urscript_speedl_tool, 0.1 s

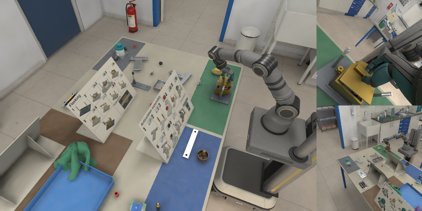R 430 917 969, 1 100 -2, 92 -2 -38, 11, tips 13 27 104, 19 50 106, 4 51 106. Base. Camera 1032, -1 77 64, 100 1 0

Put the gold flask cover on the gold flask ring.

speedl(in_tool([0.000, 0.000, 0.000, 0.00, 0.00, 0.00]), a=5)
rq_move(255)
set_thumb([0.000, 0.000, 0.000])
set_index([0.000, 0.000, 0.000])
set_middle([0.000, 0.000, 0.000])
set_base([0.000, 0.000, 0.00])
